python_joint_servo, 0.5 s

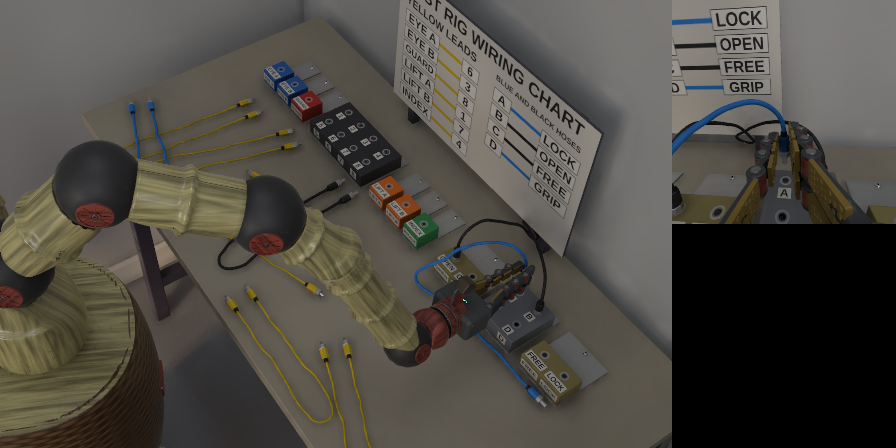R joints 6 44 55 54 140 62 16, 866 69 115, 87 47 -13, 48 -88 2, 13. Torso joints 312. Base. Camera 354 -866 1502, 11 62 -78, 99 -17 1
arm.servo_j([0.108, 0.770, 0.961, 0.946, 2.442, 1.074, 0.272])
arm.gripper.move(0.013)
torso.move(0.312)
base.move(0.000, 0.000, 0.000)

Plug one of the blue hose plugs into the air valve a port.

arm.servo_j([0.103, 0.829, 0.951, 0.907, 2.456, 1.080, 0.262])
arm.gripper.move(0.000)
